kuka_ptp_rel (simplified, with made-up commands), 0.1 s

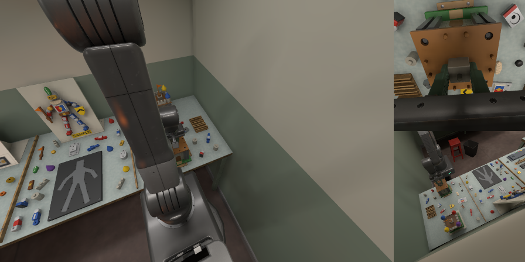R joints 4 22 130 2 18 -6, 334 -84 143, 18 0 -98, 0 100 0, 31. Torso joints 487. Base. Camera -99 -30 744, 58 -25 -77, -39 -92 0

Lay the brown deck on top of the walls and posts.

PTP_REL {A1 0.11, A2 0.70, A3 0.08, A4 0.20, A5 -0.78, A6 -0.30}
GRIP(20.0)
